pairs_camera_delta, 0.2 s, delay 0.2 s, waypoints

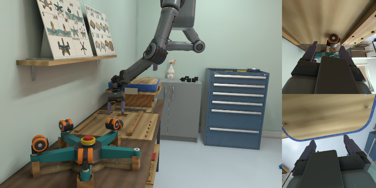R 119 -209 1933, -3 98 19, 14 -19 97, 94. L -151 106 1391, -1 89 -46, 98 -9 -19, 74. Base. Camera 474, 3 -98 -19

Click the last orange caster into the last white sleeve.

R: position x=+0 y=+0 z=+0 | L: position x=+15 y=+14 z=-12 rotation rx=-6.6 ry=-5.5 rz=-1.2 | base forward=+0 left=+1 turn_left=+0.0
